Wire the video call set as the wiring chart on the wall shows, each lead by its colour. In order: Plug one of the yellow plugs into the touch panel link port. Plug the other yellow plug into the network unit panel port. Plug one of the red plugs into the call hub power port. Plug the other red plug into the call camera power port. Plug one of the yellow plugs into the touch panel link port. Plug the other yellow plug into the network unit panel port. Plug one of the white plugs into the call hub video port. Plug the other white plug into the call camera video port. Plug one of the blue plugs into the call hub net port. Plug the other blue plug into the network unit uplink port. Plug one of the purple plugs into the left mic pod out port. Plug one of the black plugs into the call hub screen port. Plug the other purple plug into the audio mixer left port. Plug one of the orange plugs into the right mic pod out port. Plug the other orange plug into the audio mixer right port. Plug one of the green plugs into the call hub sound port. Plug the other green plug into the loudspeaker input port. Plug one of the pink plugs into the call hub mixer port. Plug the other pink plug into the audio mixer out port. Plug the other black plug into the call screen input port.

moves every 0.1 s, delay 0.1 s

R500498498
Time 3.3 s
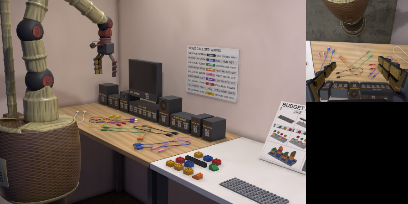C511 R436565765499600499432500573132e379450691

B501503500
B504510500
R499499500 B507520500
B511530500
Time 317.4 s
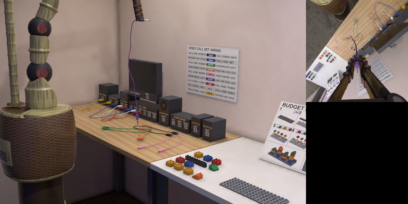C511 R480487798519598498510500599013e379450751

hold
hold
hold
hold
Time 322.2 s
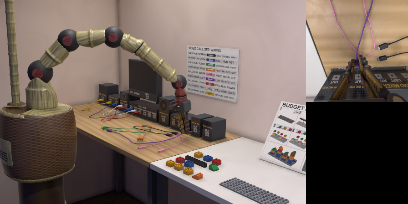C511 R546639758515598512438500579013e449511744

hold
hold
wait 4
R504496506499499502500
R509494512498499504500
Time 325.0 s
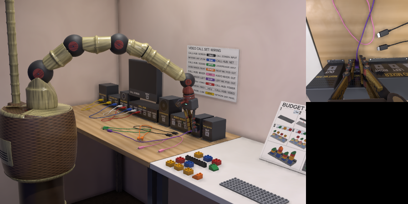C511 R555638766511599509438500578013e455520749

hold
hold
hold
hold
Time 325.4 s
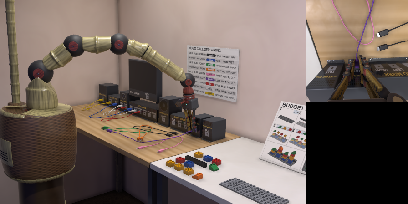C511 R555638766511599510438499578014e455520749

R499498499
R499497499
R496484497
R491470495500502499500
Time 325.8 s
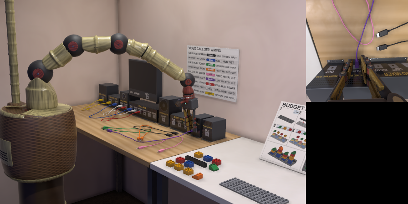C511 R555638766511599510438499578027e454520748

R482463497500510499500
R474466501500519500503
R471475506500526500500
R469486509500532500506
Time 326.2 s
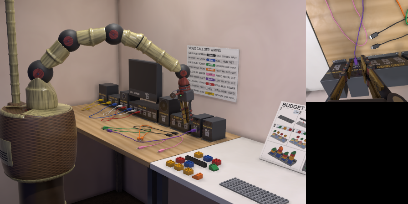C511 R548625765514599508450500587027e447505748

R468495511500534500500
R468501510500535499500
R468509510501535499500
R468516509501534500500
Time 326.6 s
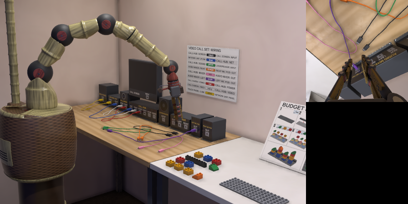C511 R535622769518598500498500600033e437494752

R472521508500530500500
R477522507499525500500
R483518506500518500500
R488511504500512500500
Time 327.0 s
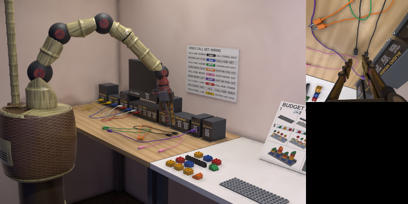C511 R523631772517598492542500591033e434495758

R492505501500506500500
R496502500500502500500
hold
hold
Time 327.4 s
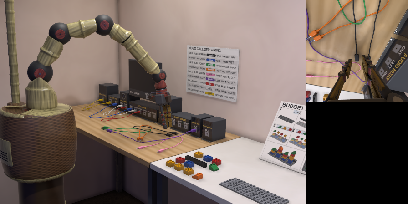C511 R520635773516598490552500585033e434496759

hold
hold
R499512499500499499494
R499525499
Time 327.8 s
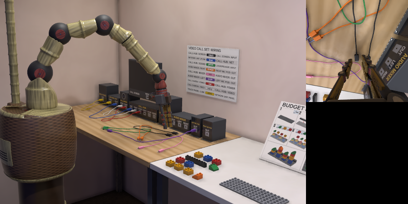C511 R520636773516598490552500585033e434496759

R498527499
R500518500
R498509500500500499473
hold
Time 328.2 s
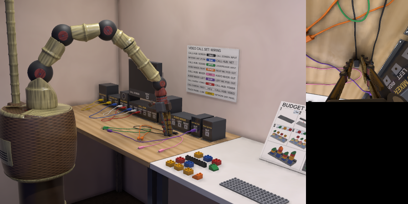C511 R521646773516598490552500586026e438503760

hold
hold
hold
hold
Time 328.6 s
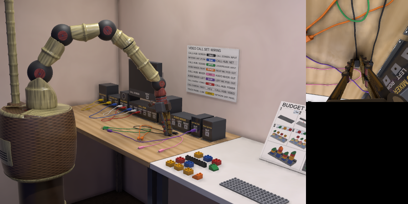C511 R521646773517598490552499586018e438503760

hold
R497498499
R497484499
R497466500500499500500
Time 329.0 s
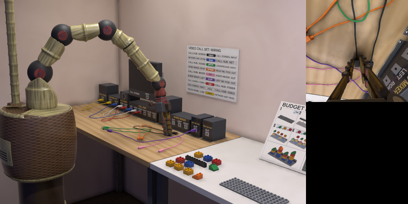C511 R520646773517598490552500586018e438503760

R494447505500498500500
R488437508500497501500
R485431512500497501500
R484429514500496501500
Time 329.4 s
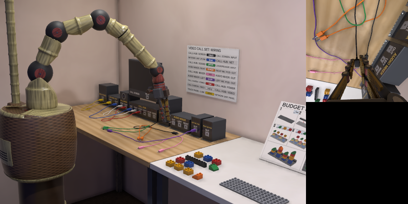C511 R516619776518598491548499588018e425485758

R484428514499496501500
R485427513500495501500
R485427512500495501500
R486427511500495501500
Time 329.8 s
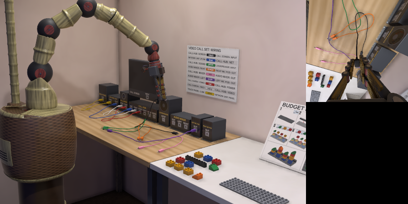C511 R511593781519598492542499591018e414473757

R488426510500494501500
R489426509500494501500
R489426508500494501500
R490425508499494501500
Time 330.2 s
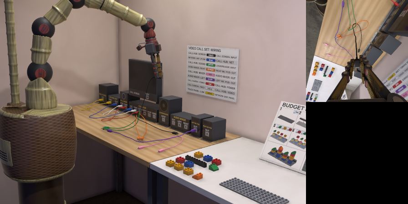C511 R506562785519598494535499594018e400462754

R491427507499494500500
R492430506500495500500
R493434504500496501500
R495438503
